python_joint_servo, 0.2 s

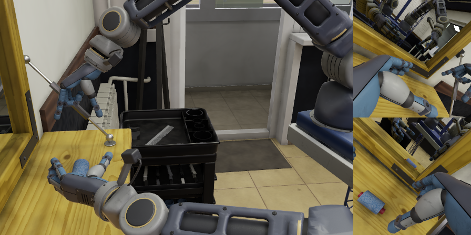R joints 9 43 -9 81 46 26 -36, 857 -247 139, 4 21 -98, 98 -19 0, 55, tips 12 -7 104, 12 85 105, 5 37 62, -8 34 55. L joints 31 99 82 71 17 22 -21, 865 -89 110, -14 -99 2, -99 14 7, 81, tips 12 10 103, 18 -89 104, 4 -89 105, -11 -90 102. Torso joints 558. Camera 876 500 457, -29 -86 -42, -95 32 0
right.servo_j([0.165, 0.754, -0.157, 1.408, 0.803, 0.447, -0.625])
right.gripper.move(0.055)
right.move_thumb(0.012, -0.007, 0.104)
right.move_index(0.012, 0.085, 0.105)
right.move_middle(0.005, 0.037, 0.062)
right.move_ring(-0.008, 0.034, 0.055)
left.servo_j([0.547, 1.734, 1.433, 1.236, 0.289, 0.390, -0.366])
left.gripper.move(0.081)
left.move_thumb(0.012, 0.010, 0.103)
left.move_index(0.018, -0.089, 0.104)
left.move_middle(0.004, -0.089, 0.105)
left.move_ring(-0.011, -0.090, 0.102)
torso.move(0.558)

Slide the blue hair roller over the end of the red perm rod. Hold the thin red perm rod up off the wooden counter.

finish()
